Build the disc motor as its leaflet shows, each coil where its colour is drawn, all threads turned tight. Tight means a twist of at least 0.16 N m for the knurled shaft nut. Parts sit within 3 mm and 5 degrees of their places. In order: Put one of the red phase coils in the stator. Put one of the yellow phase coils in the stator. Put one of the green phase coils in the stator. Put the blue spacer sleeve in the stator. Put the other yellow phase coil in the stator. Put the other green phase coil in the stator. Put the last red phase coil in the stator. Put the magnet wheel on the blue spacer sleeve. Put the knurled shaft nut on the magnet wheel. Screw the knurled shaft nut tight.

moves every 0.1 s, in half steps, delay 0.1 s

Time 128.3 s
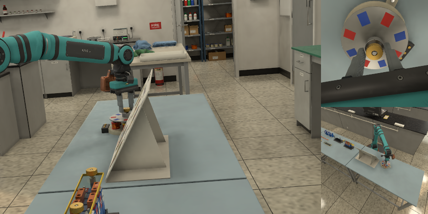C513 R457599673500600500435500424039

R499496499500358500500
R497496497500360500500
R499496499500374500500
R499498499500402500500
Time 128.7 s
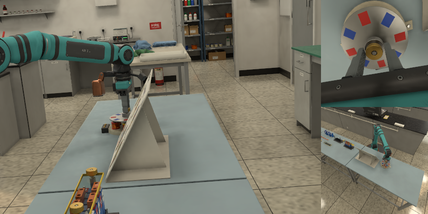C513 R457599673500600500510500401039

R499498499499438499500
R499498499499468499500
hold
hold
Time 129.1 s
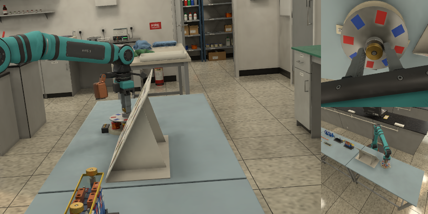C513 R457599674500600500545500411039

R497496497500500500461
hold
hold
hold
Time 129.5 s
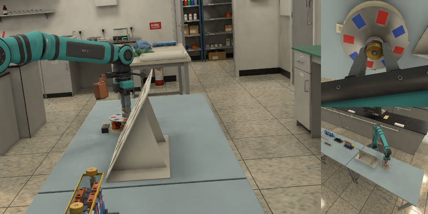C513 R457599674500600500546500411031

R497496497500520500500
R497496497500554500500
R497496497500590500500
R497496497500616500500
R497496497501630501500
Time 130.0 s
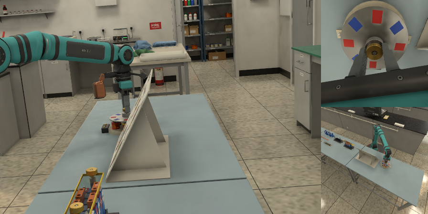C513 R457599674500600500516500401031

R497496497501636501500
R497496497500640500500
R497496497500640500500
R499496499500640500500
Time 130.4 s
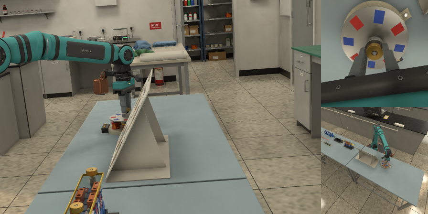C513 R457599674500600500443500418031

R499496499500640500500
R499496499501640499500
R499496499501640499500
R499496499501638499500
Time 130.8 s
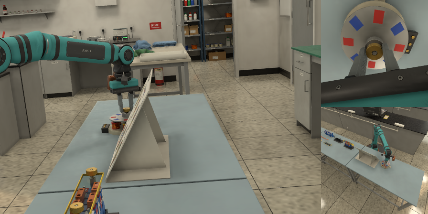C513 R457599674500600500401500483031

R499496499500638500500
R499496499500638500500
R500496497500638500500
R500496497501638499500
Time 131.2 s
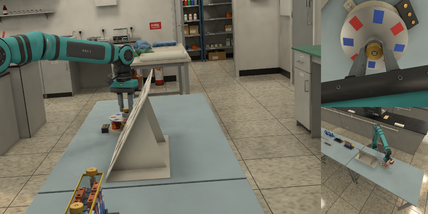C513 R457599674500600500418500558031

R500496497500638500500
R500496497500640500500
R499496499500640500500
R499496499499640499500
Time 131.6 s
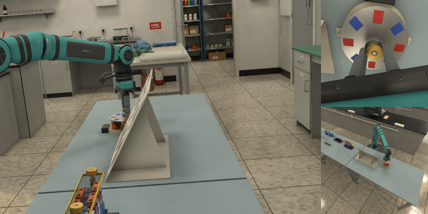C513 R457599674499600500484500599031

R500496497499638499500
R500496497499628499500
R500496497500612500500
R500496497500582500500
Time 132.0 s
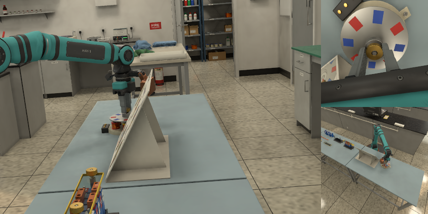C513 R457599674500600500557500582031

R500496497500548500500
hold
hold
hold
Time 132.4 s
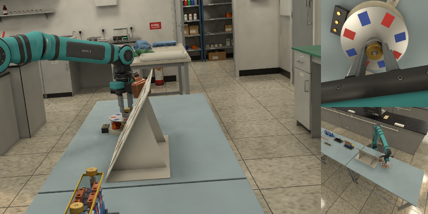C513 R457599674500600500578500563031

hold
R499496496499500499510
R499496496499500499508
hold
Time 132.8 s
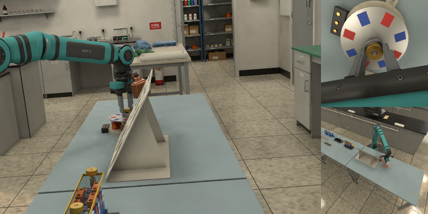C513 R457599673500600500578500562040

R499498499500498500500
R499498499500478500500
R499498499500444500500
R499496499500408500500
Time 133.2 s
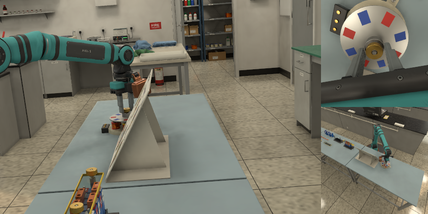C513 R457599673500600500571500570039

R499496499500380500500
R499496499500364500500
R497498497500358500500
R497498497500356500500
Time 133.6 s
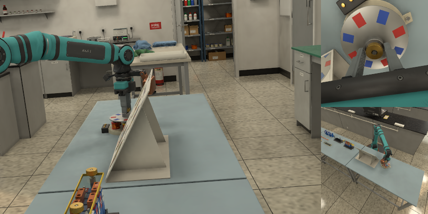C513 R457599674500600499507501600039

R497498497501356501500
R499496499501354501500
R499496499501354501500
R499496499501356499500
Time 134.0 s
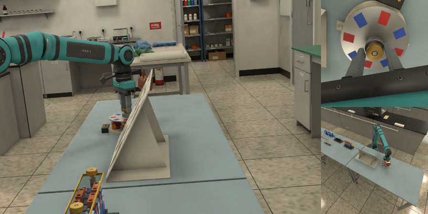C513 R457599674500600500431500573039

R499496499501356499500
R499496499500356500500
R500498497500356500500
R500498497500356500500
